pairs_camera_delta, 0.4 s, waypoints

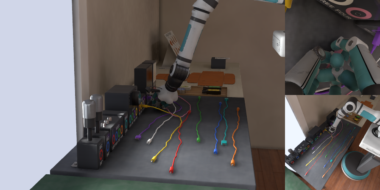R 77 65 2096, -33 66 67, 66 -34 67, 20, tips 0 15 123, 11 -6 144, 12 16 146, 16 -12 101, 23 8 78. Base. Camera 519, 0 -98 -21

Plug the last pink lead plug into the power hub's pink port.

position x=+1 y=+1 z=+0 rotation rx=+0.0 ry=-0.2 rz=-0.1 grip=+11 thumb thumb_x=+0 thumb_y=+13 thumb_z=-23 index index_x=+10 index_y=-3 index_z=+0 middle middle_x=+5 middle_y=+6 middle_z=+0 ring ring_x=-3 ring_y=-6 ring_z=-8 little little_x=-3 little_y=-2 little_z=+15
